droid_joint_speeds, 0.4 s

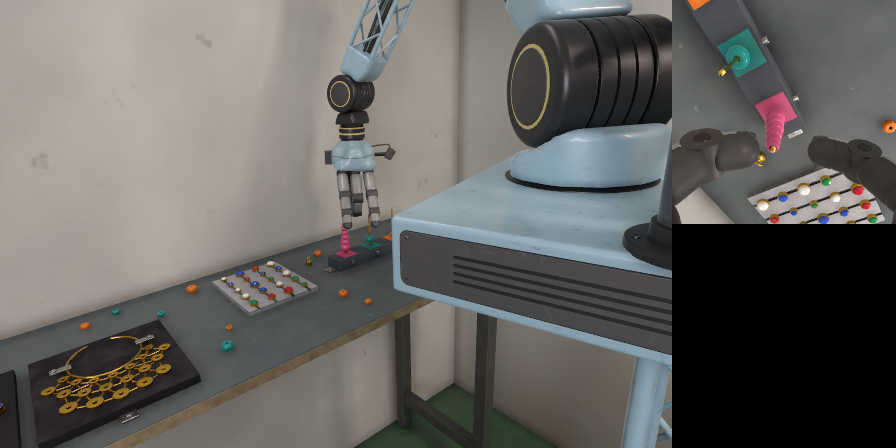R joints 48 39 27 117 -31 30 -133, 587 -242 141, 2 3 -100, -71 71 0, 33, tips 0 -29 158, 30 123 158, 0 27 161, -30 123 158. Torso joints 610. Base. Camera -55 582 457, 62 -72 -31, -77 -63 -7

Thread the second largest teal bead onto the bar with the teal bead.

[-0.40, -0.06, -0.05, 0.24, -0.11, -0.20, 0.32, 0.79, 0.000, 0.000, 0.000, 0.000, 0.000, 0.000, 0.000, 0.000, 0.000, 0.000, 0.002, -0.002, 0.000, 0.000, 0.000, 0.000]
